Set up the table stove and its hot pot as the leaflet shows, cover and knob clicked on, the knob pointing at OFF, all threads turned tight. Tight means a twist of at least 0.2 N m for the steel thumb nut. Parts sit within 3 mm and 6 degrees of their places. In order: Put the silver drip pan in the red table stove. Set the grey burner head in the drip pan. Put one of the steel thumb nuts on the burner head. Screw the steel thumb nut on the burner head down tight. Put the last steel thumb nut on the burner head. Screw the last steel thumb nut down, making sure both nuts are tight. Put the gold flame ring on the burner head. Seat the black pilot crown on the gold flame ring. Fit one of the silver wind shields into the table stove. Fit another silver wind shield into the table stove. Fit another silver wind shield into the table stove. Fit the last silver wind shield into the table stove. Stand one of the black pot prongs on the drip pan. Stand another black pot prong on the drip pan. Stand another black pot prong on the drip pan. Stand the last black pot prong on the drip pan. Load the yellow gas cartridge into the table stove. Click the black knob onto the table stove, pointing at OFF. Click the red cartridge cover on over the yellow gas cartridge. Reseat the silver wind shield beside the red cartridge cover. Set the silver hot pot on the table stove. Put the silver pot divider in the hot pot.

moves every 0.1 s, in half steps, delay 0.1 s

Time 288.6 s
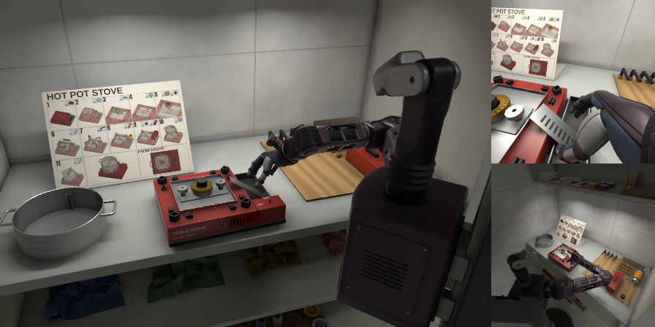C529 R511649493446582481479509597053t512506604i520571605m505572606r492533556l482533550e604617499

hold
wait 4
R494506498500502500500
R489512496501502498500
R485518493501502498500
R485520493501502498500
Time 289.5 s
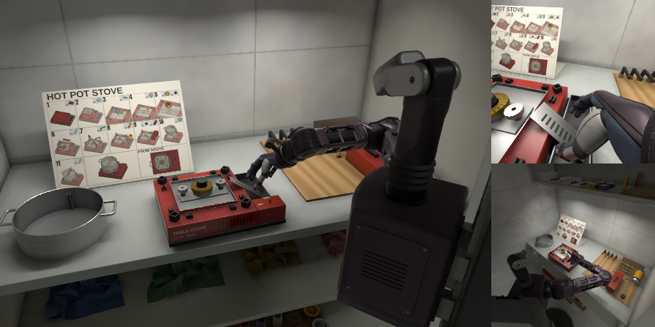C529 R510650493446582482480509598052t513507604i520571605m505572605r492533556l482533550e603618499

R487518494501502498500
R490512497501502498500
R493506496
hold
hold
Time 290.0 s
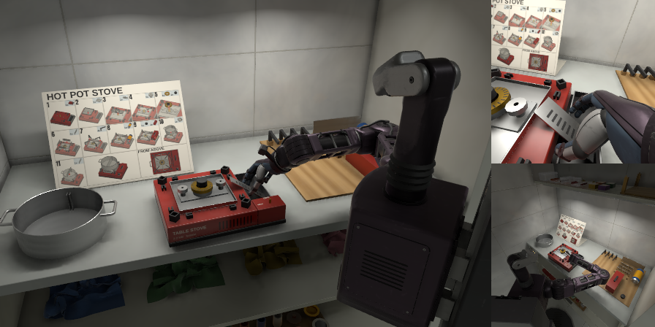C529 R507654492447583483482509598052t513507604i520571605m505572605r492533556l482533550e598621499

R501498498
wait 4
Rt500511500i500489500m500489500
Rt500505500i500498500m500498500r500500499
Rt500504500i500497500m500497500
Rt500504500i500495500m500495500
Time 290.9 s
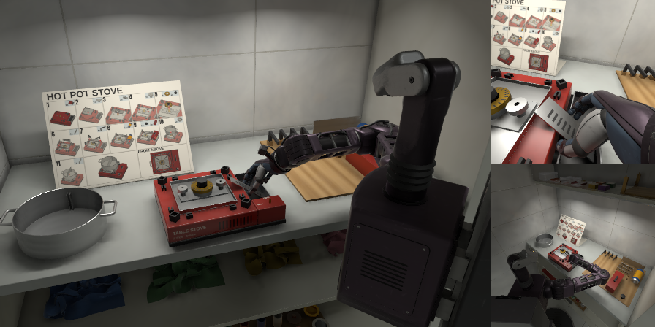C529 R507654492447583483482509598040t513513604i520565606m505566605r492533556l482533550e598621499

Rt500504500i500495500m500495500
Ri500495500m500495500
Rt500501500i500498500m500499500
Rt500506499i500496499m500497499r500501499l500500499
Rt500508499r500500497l500500498
Rt501509499i499495499m500496499l501500498
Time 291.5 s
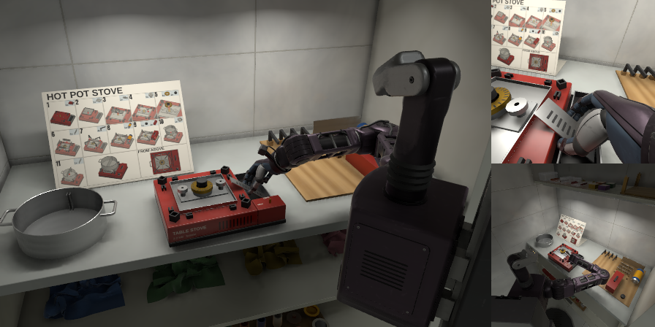C529 R507654492447583483482509598036t513514605i520562606m505563605r492534555l482533550e598621499

Rr500500498l501500498
Rr500500498l501500498
Rr500500498
Rr500500498l500500498
hold
hold
Rr500501499l500501499
hold
hold
hold
Rr500501499l500501499
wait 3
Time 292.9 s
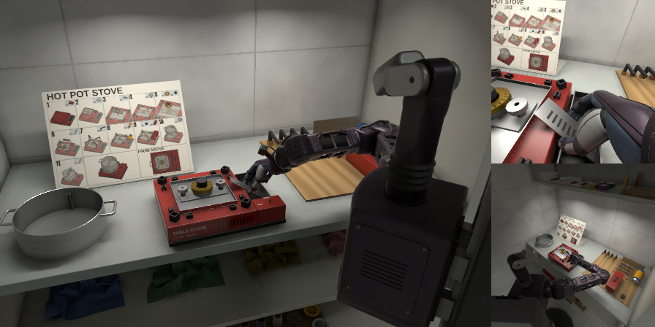C529 R507654492447583483482509598034t513515605i520562605m506562605r492535549l482535544e598621499

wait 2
R499490497
R497480497
R497474497501500498500
R497474495501500496500e491482501
R494478492503500490500e481452507
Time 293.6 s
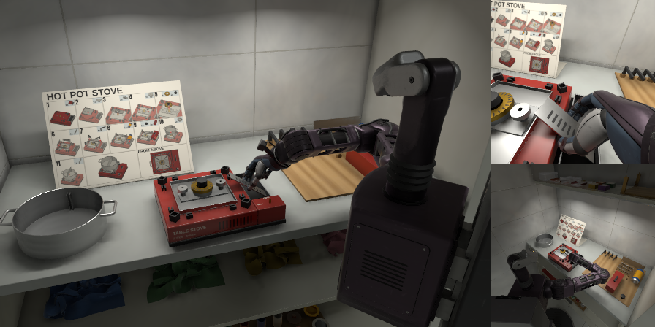C529 R507650491448584483482509598034t513515605i520562605m506562605r492535549l482535544e597619500

R497482491505500485500
R500482494506500481500
R501480492507500477500e466390495
R502476488510500470500e452370487
R502470488514502463500e441366475
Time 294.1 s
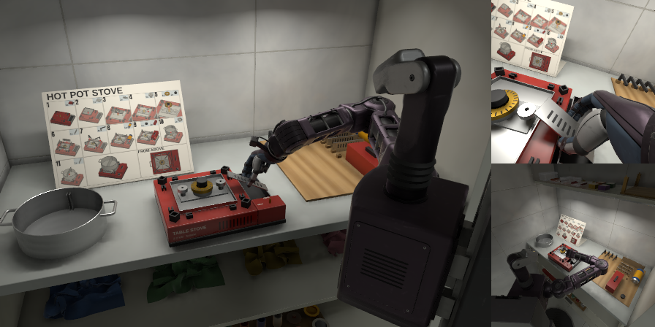C529 R507646490461591487483507598034t513515605i520562605m506562605r492535548l482535544e591604501

R502470488515502461500e436382465
R501474490513500460500e438398457
R501474490512500462500e442410452
R501480490510500470500e453432456
R501486490507500479500e468456469
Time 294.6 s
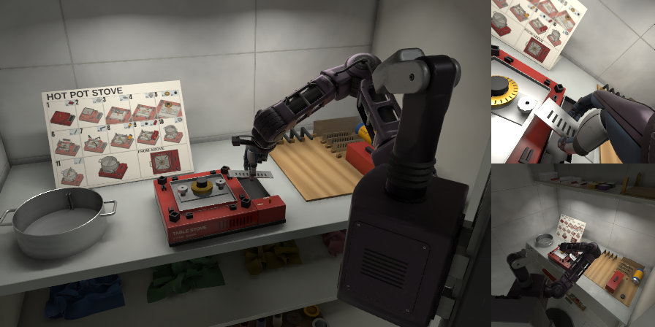C529 R508640488493600498485501599034t513515605i520562605m506562605r492535548l482535544e575574491

R502490494504500489500e484478484
Re494492494
hold
hold
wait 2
R499500497
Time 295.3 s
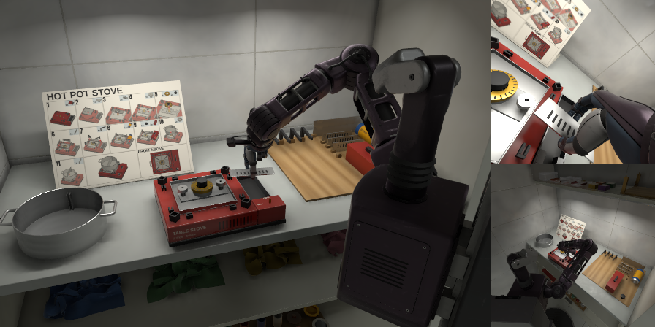C529 R509638487500600500485500599034t513515605i520562605m506562605r492535548l482535544e571568487

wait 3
E508500
E532500
E566501
E598501
E619501
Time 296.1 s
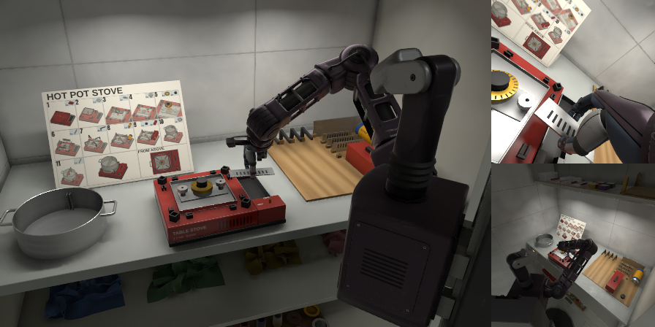C529 R509638487500600500485500599034t513515605i520562605m506562605r492535548l482535544e570568487

E622501
E606502
E574501
hold
hold
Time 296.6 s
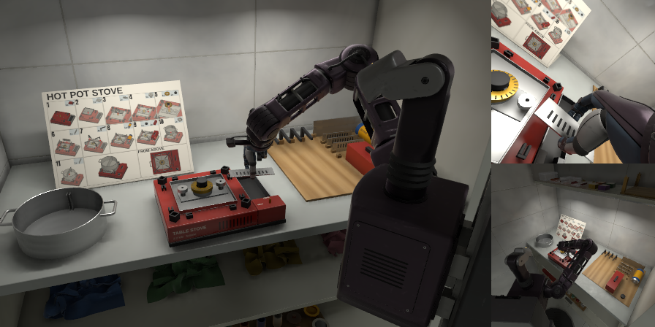C529 R509638487500600500485500599034t513515605i520562605m506562605r492535548l482535544e570568487

hold
hold
Ri500496499m499497499
hold
hold
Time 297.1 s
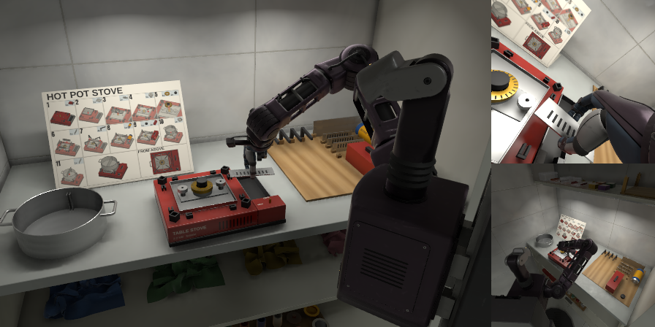C529 R509638487500600500485500599034t513515605i520562605m505562605r492535548l482535544e570568487

R493498492500498500500e493492492
R481494483501494502500e482480480
R462490466503486501500e464462461
R443486452504478500500e449460451
R429482441504474500500e442474455
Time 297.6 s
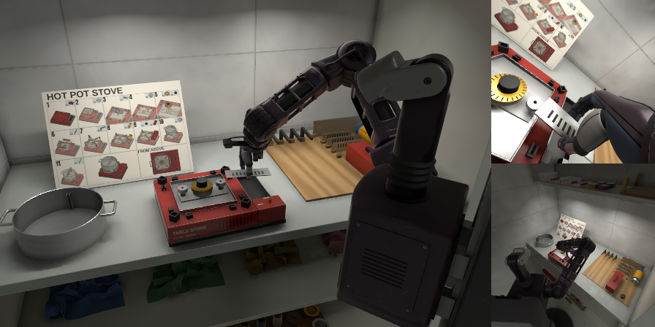C529 R505638484500600501480499598034t513515605i520562605m505562605r492535548l482535544e566564483

R425484437503474501500e444490463
R423488438504472502500e442498464
R423492438504472502500e443502466
R425496437504472502500e443506466
R424500435502472503500e445512465
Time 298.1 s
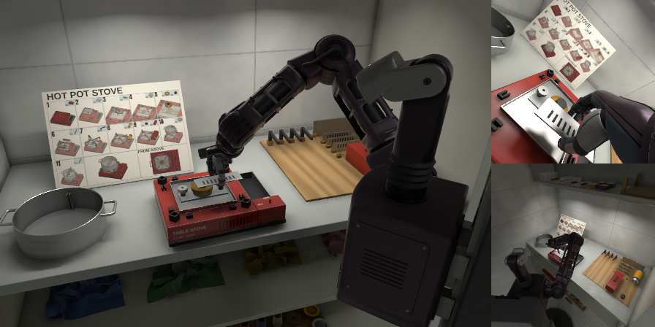C529 R483634467499600505455495589034t513515605i520562605m505562605r492535548l482535544e548561470

R422502436502472503500t499508499i500496500e445522472
R422504436504472502500
R423508438504472502500
R425514437502472503500e447540475
R426516439502472503500e449548479
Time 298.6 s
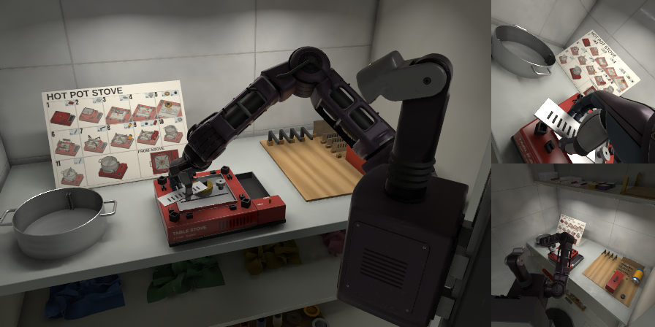C529 R465636453497600506436493577034t512515605i520562606m505562605r492535548l482535544e536566463

R424520440502472503500
R425524442503472505500t502508498
R427526441503474505500e452556468
R430534443503474505500e454572476
R435544447502476503500e457590481
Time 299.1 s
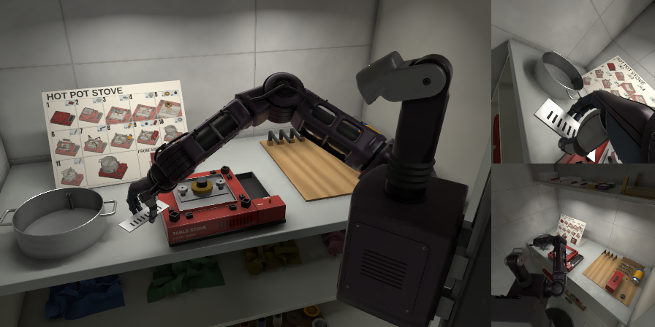C529 R443642436492599507419490557034t513515604i520562606m505562605r492535548l482535544e520583454

R450556462502482503500e466594489
R472566479502490503500e478588499
R491562492e490572506
R499544498e494552506
R501522502
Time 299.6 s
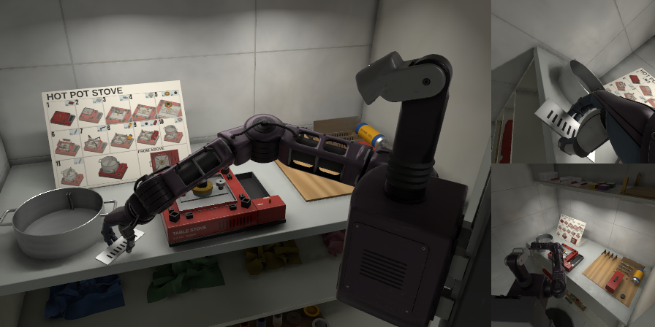C529 R434657429490599507413488547034t513515604i520562606m505562605r492535548l482535544e515602453

hold
hold
hold
hold
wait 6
R503508501498498501500
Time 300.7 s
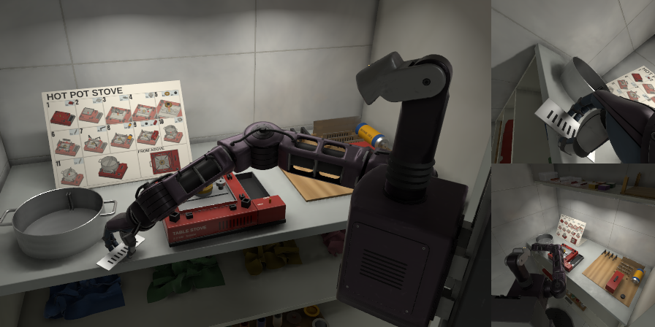C529 R434659429490599507413488547034t513515604i520562606m505562605r492535548l482535544e515604453

R504518502e504518511
R504524502497498502500e503530512
R504524500e504528511
R504520500e502526508
R502512499e502518503
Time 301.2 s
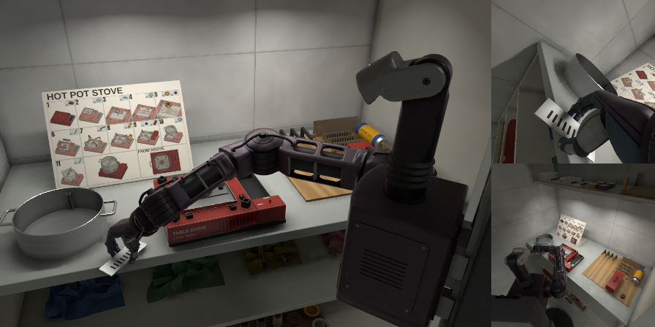C529 R435664430489599505412488547034t513515604i520562606m505562605r492535548l482535544e515609456

R500508500e501514502
hold
hold
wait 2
Rt500506500m501498500
Rt500502500i500499500m500499500
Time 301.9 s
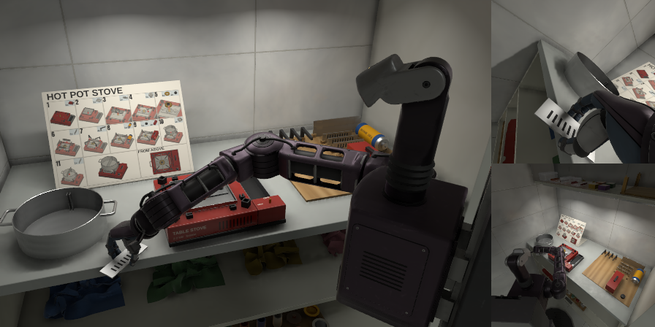C529 R435665430488599505412487546034t513515604i520562606m505562605r492535548l482535544e516611456

Rt500499500i500501500m500501500
Rt500497500i500504500m499503500
R501500497t500495500i500506500m500506500
Rt500494500i500509500m500507500r500500502l500500501
Rt500497500i500506500m501507500l501498503
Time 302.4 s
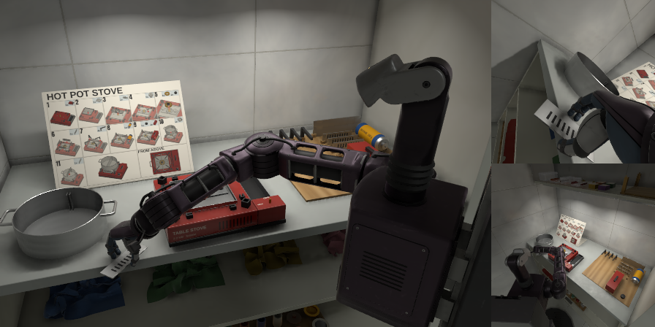C529 R435665430489599505412487547043t513511604i520566606m505566605r492535549l482535544e515611456

Ri500502500r500499505l500499503
Rm500501500
Rm500499500r500499504l500500501
Rm500498500l500500501
Rl500500501
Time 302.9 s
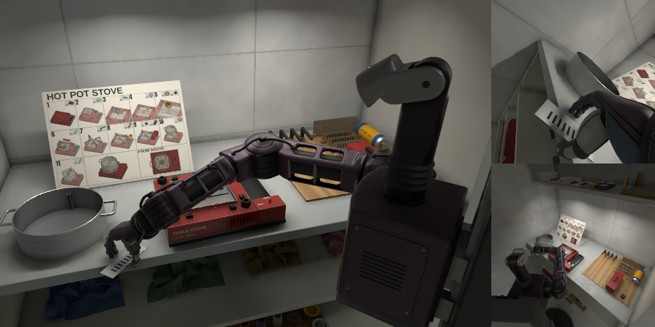C529 R435665430489599505412488547049t512509604i520570606m505571605r492534554l482534547e515611456

Rl500500501
Rl501499503
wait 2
R502486499
R502474499e500494504
R502462499
R501460497
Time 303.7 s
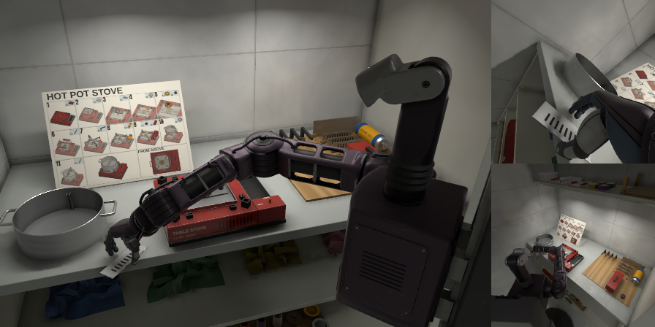C529 R435662430489599505412487547048t512509604i520570606m505570605r492534555l483533550e516610456

R501464497
R501474497
R502486499
R502494499
hold
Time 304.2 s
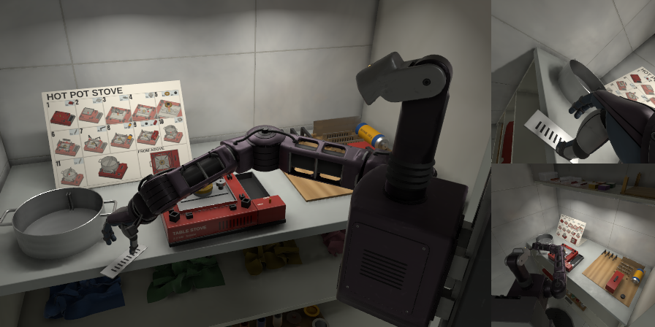C529 R435655430489599505412488547048t512509604i520570606m505570605r492534555l483533550e516607457

hold
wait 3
R512500497498492497500t500512500i499489499m500488500
R526500497496484493500
R548500495495472487500t500511500i500489500m500489500
R568502493495458482500t501509499i500495500m500497499l500500499
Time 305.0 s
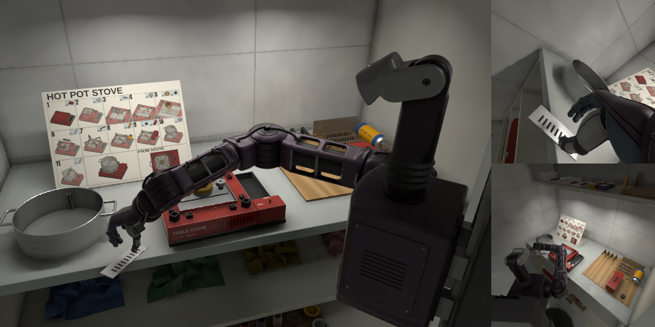C529 R440655430493600502407493537027t513520604i520559605m505558605r492534555l483533550e519606462

R579504494494450478500t500502500m500498500
R586506492494446473500t501510497i499494498m500494498
R588506489497444471500t502523491i499487496m499487495r500500498l500500498e539488547
R586506490502444471500t500505499i500497499m500498499r499500500l500500501
R581506488504444470500t499491503i501505502m500505502r500500501l500500501
